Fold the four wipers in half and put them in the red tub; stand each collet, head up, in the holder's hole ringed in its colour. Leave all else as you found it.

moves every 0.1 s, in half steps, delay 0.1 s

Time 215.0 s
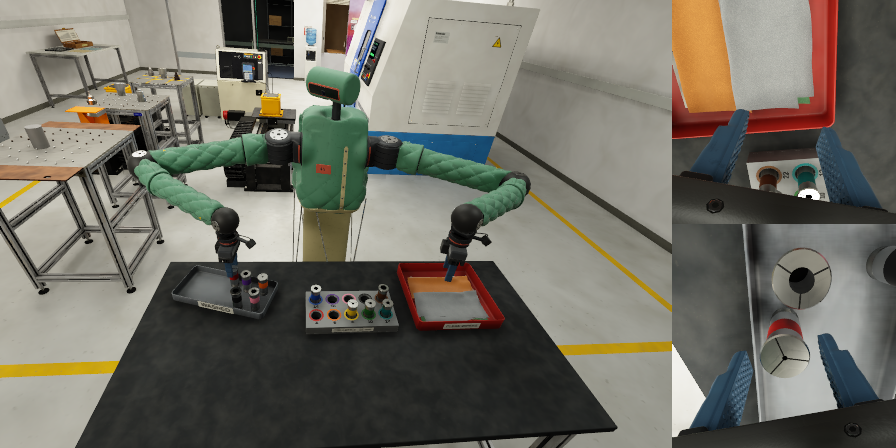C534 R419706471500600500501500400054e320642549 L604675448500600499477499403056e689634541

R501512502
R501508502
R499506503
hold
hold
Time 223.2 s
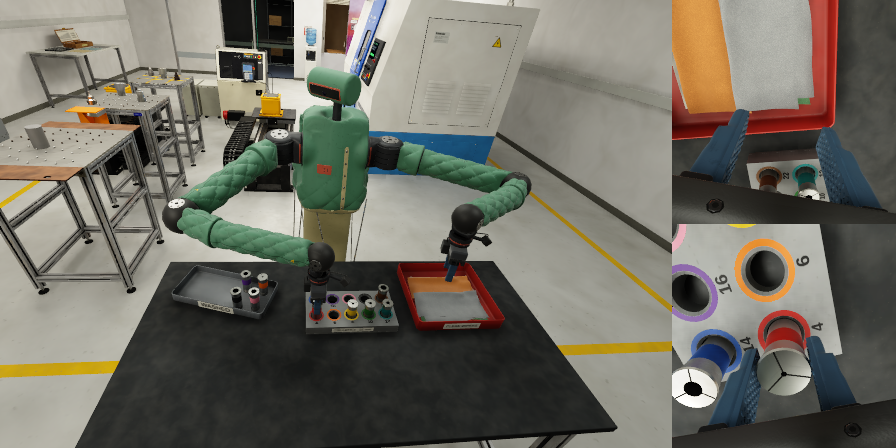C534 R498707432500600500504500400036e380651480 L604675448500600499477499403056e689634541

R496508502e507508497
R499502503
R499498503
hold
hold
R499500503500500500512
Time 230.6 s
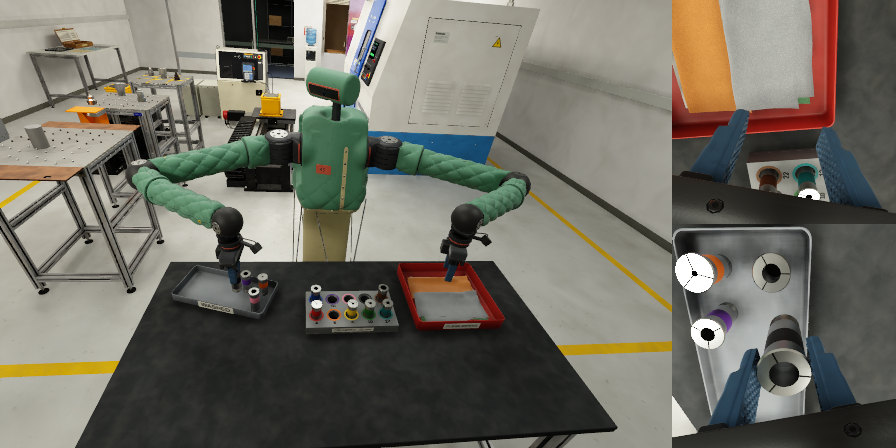C534 R433684444500600500500500400036e333637522 L604675448500600499477500403056e689634541

R596462507
R603480508
R599494510
R597496510e561502428
R599496510500498500500
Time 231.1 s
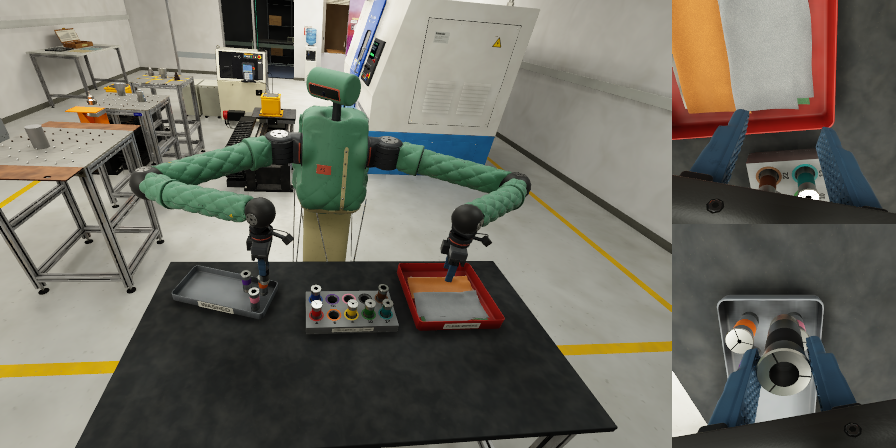C534 R461679447500600501501501400036e347637504 L604676447500600500477500403056e689634541

R602496511
R601498509
R603496508499498498500
R603496508e582502434
R602496511
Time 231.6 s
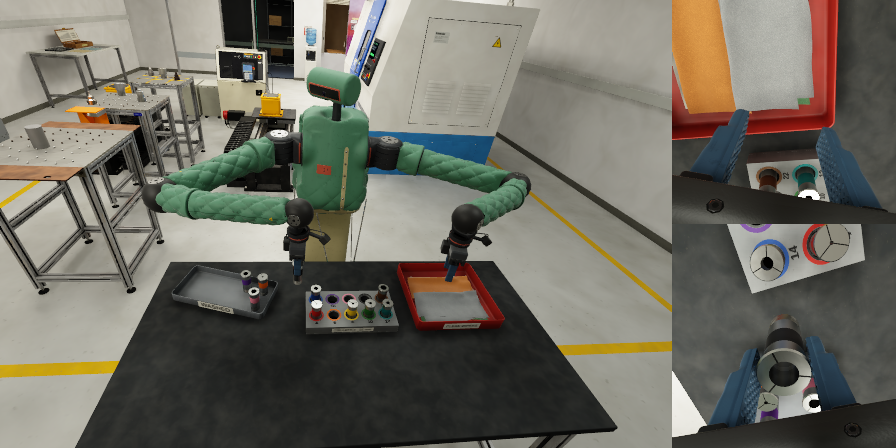C534 R485679448500600501503501400036e366638487 L604676447500600500477500403056e689634541

R602496511
R599496510
R599496510
R599496510500498500500e592500451
R597496510
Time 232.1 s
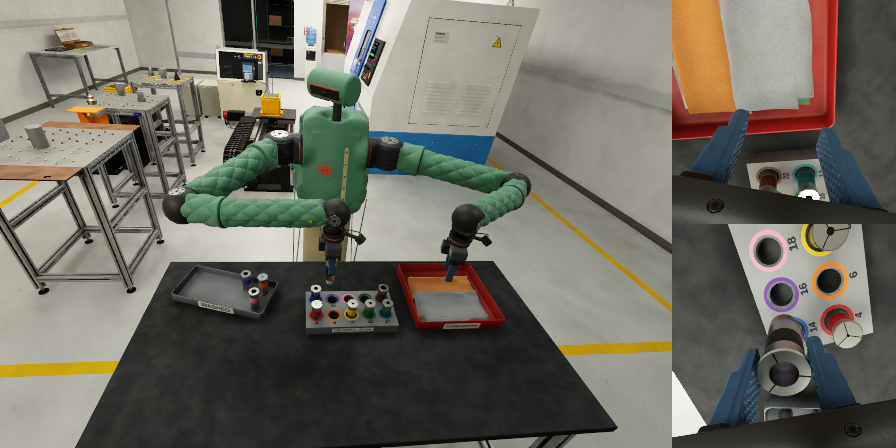C534 R515679451499600501504501400036e390638473 L604676447500600500477500403056e689634541

R595498509
R595506509
R589514507497500499500
R573526506
R554534508
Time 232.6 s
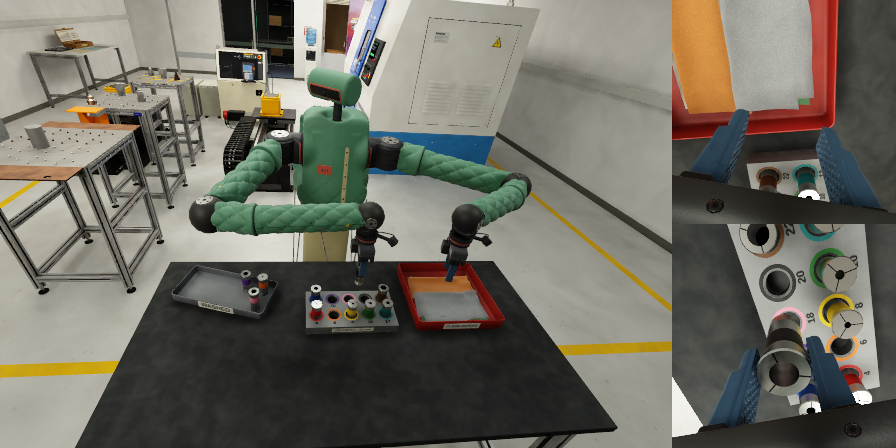C534 R537683453499600500504500400036e412640465 L604676448500600500477499403056e689634541

R528540505
R509538505e519524498
R499540503e507526501
R498536501e507524501
R499534503e509522500
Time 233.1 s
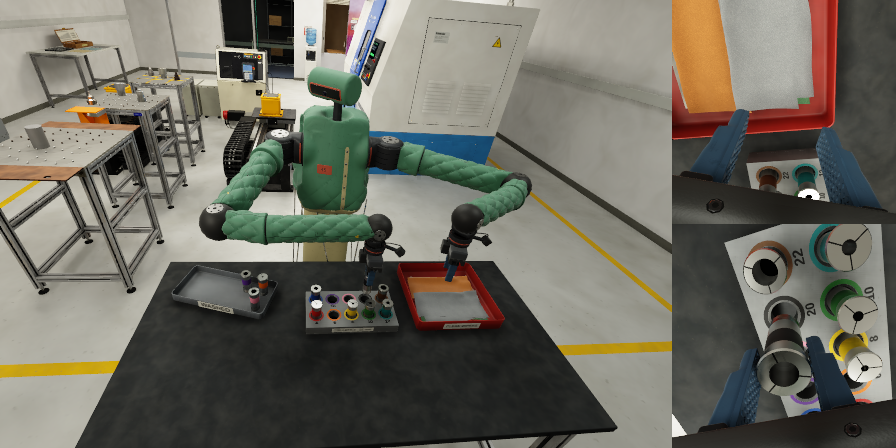C534 R541695453500600500504500400036e415646465 L604675448500600499477499403056e689634541

R501524502
R499512503
hold
hold
hold
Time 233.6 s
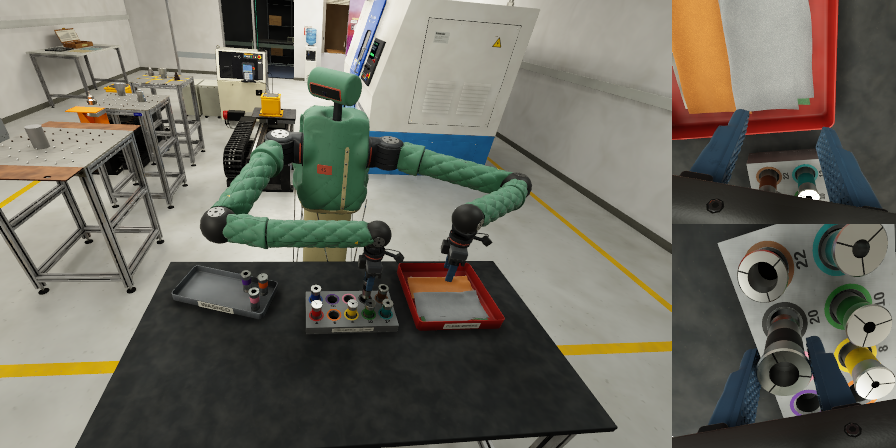C534 R541698454500600500504500400036e415648465 L604676448500600499477499403056e689634541

hold
hold
R498496501
R496496502
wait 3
R499498503
R499502503
R499506503
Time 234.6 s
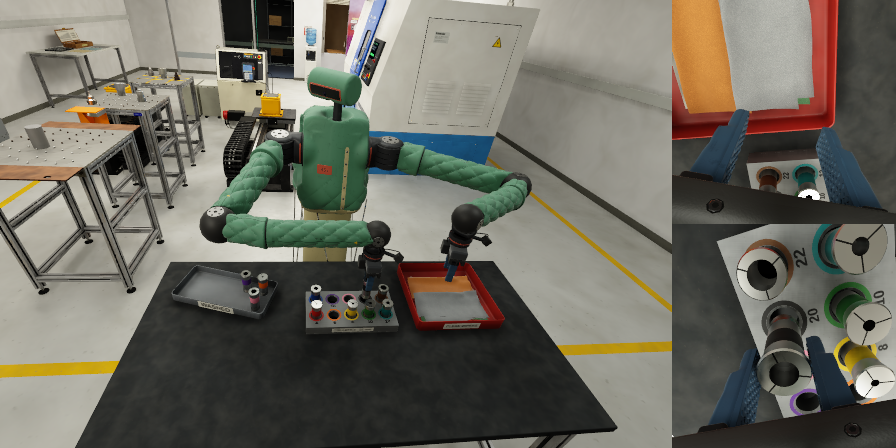C534 R541699454500600500504500400036e415648465 L604676448500600499477499403056e689634541

R498508501
R496510502
R497514503
R499516503
R499516503
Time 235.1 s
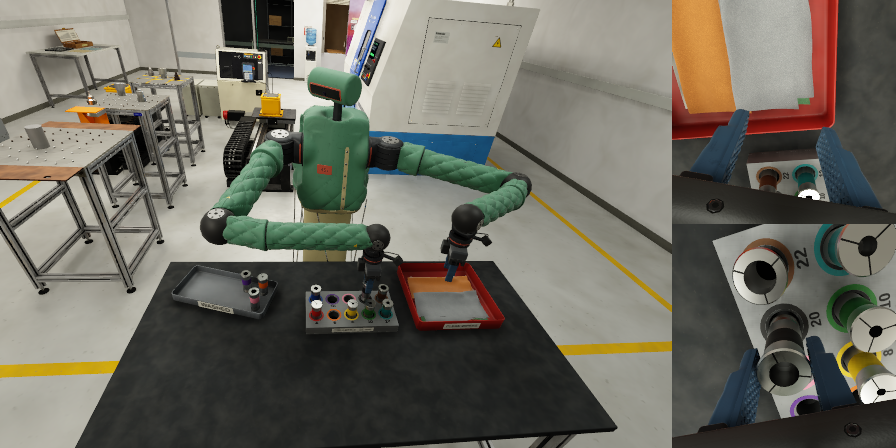C534 R541703454499600500504500400036e415650466 L604676448500600499477499403056e689634541

R498514501
R498514501
R498512501
R497510503
R497506503
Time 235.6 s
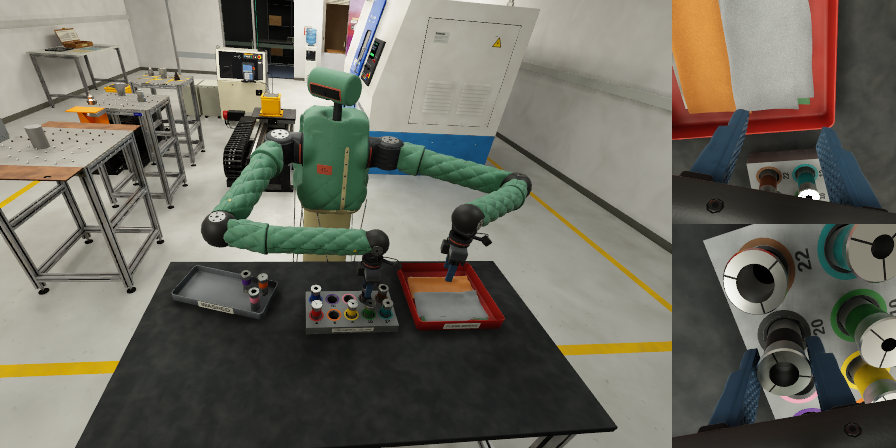C534 R541707453500600500504500400036e415653466 L604676448500600499477499403056e689634541

R499502503
R498498501
hold
hold
R498498501500500500512
hold
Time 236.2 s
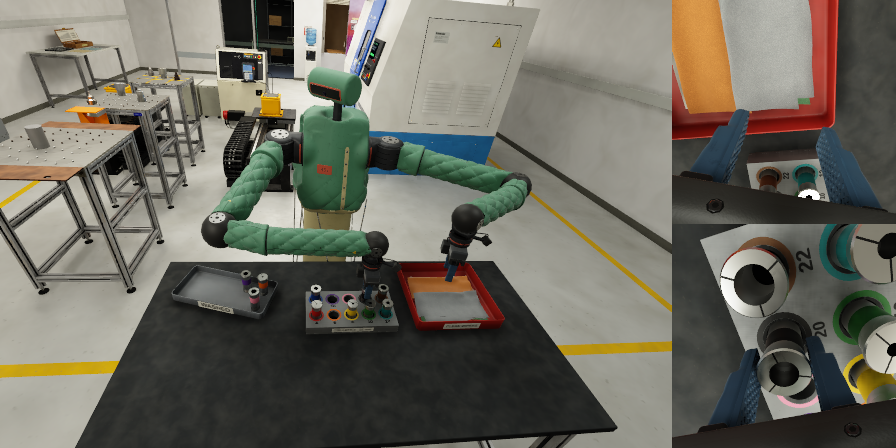C534 R541708453500600500504500400040e415653466 L604676448500600499477499403056e689634541

hold
hold
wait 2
R497486503
R497474503
R499458503
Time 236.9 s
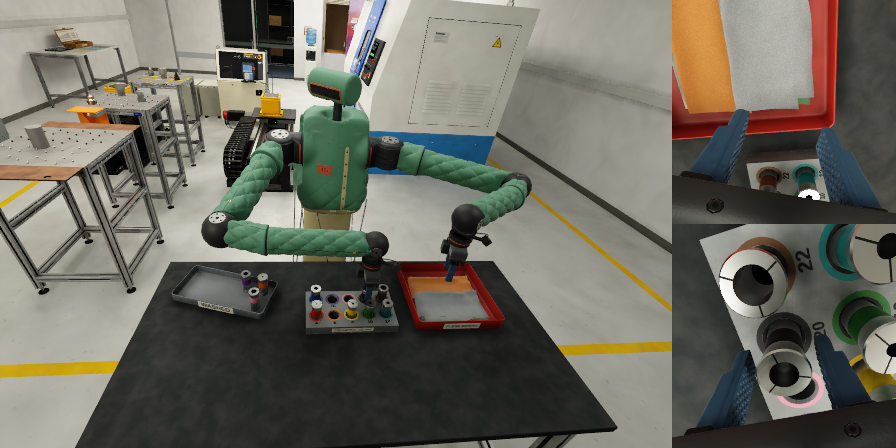C534 R541706453500600500504500400048e415652466 L604676448500600499477499403056e689634541

R496448502
R488442503e498470496
R471444504
R441452510
R412466514500500500506
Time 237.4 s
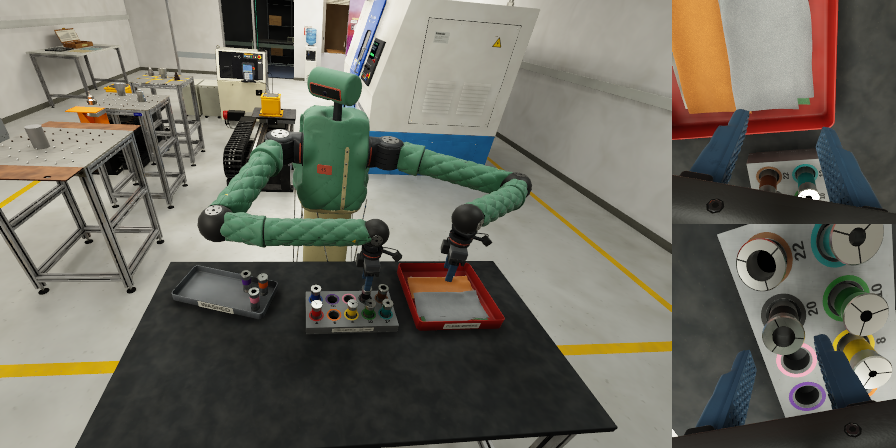C534 R537694454500600500504500400048e409645467 L604676448500600499477499403056e689634541

R398480514
R403490514
R407496514e417502536
R407498514e421498539
R403498514500502500500e417498545
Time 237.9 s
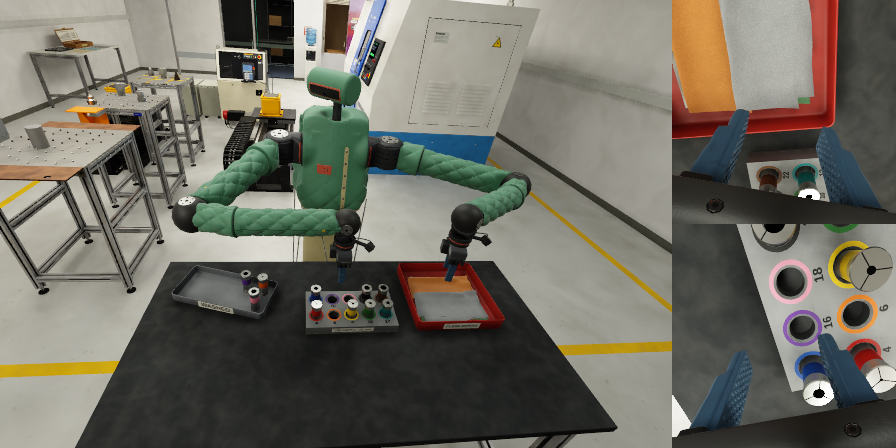C534 R509691457500600500504500400054e385644476 L604676448500600499477499403056e689634541

R403498514e419500548
R401498515
R401498515
R403500514501502502500
R403500514
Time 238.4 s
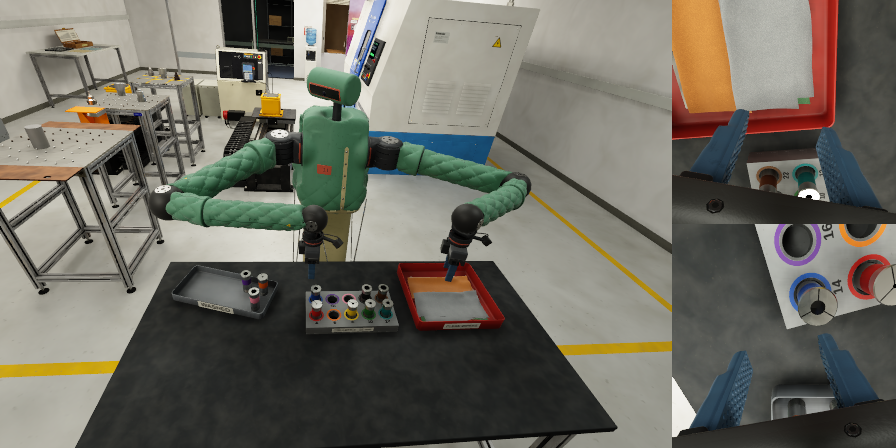C534 R484691460500600500503500400054e362643491 L604675448500600499477499403056e689634541

R403498514500502500500e425496567
R403498514e431494569
R403498514e437492569
R406500515
R407500512
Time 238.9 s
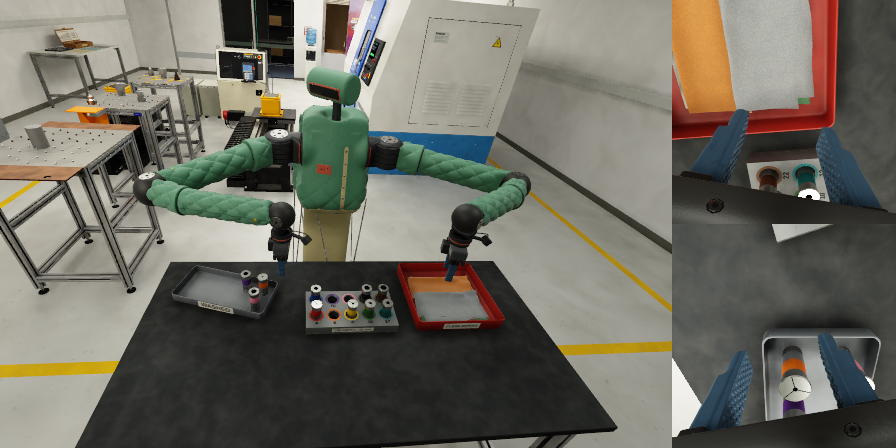C534 R461691462500600499502499400054e342641510 L604676448500600499477499403056e689635541

R411502512
R417506512
R424510511500502500500
R433518511e470498554
R445526510e479498540
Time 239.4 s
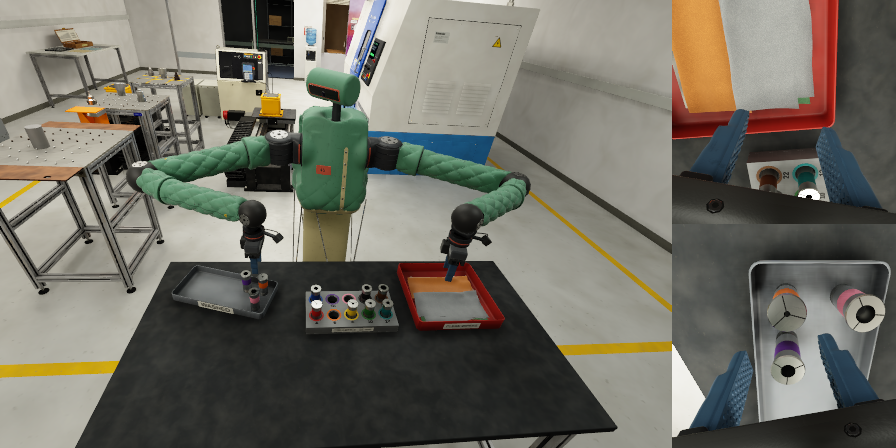C534 R438694464500600500501500400054e329640529 L604675448500600499477499403056e689634541

R463528506
R478528504
R490524502
R496522502
R499520503
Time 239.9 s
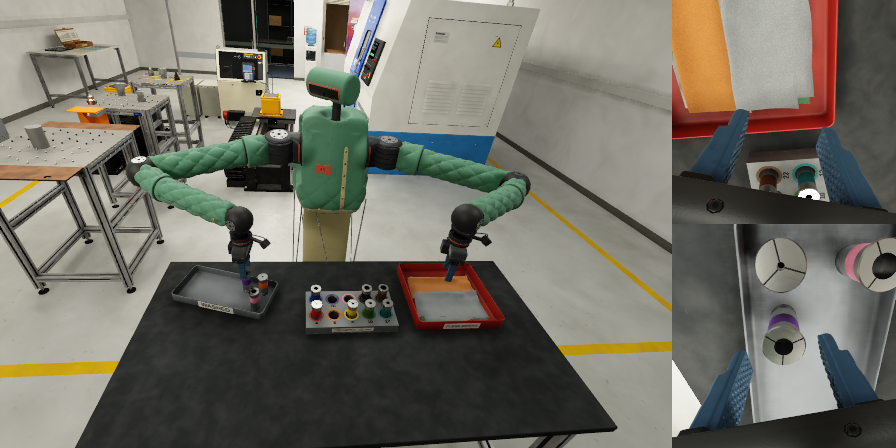C534 R432702465500600500501500400054e326642534 L604675447500600500477500403056e689634541

R499520503
R499520503
R501520502
R501516502
R501514502
